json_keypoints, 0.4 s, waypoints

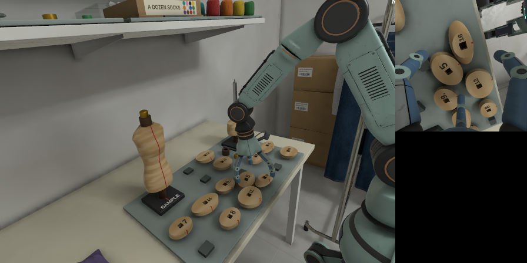R 331 101 80, -16 -7 -98, -70 71 6, 127, tips 0 -72 147, 62 36 147, -61 35 147. Base. Camera -63 650 569, 72 -55 -41, -64 -76 -10
{"arm": {"points": [350.9, 109.9, 198.2, 383.0, 49.2, 75.5, 279.9, 153.0, 84.8], "thumb": [0.0, -71.7, 146.7], "index": [61.7, 35.8, 146.6], "middle": [-61.3, 35.4, 146.6]}, "base": [0.0, 0.0, 0.000]}

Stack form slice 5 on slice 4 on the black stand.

{"arm": {"points": [366.8, 99.5, 169.9, 383.8, 46.8, 40.3, 282.1, 150.0, 69.2], "thumb": [0.0, -72.0, 146.8], "index": [62.3, 36.4, 146.6], "middle": [-62.0, 35.6, 146.5]}, "base": [-0.1, 0.2, 0.000]}
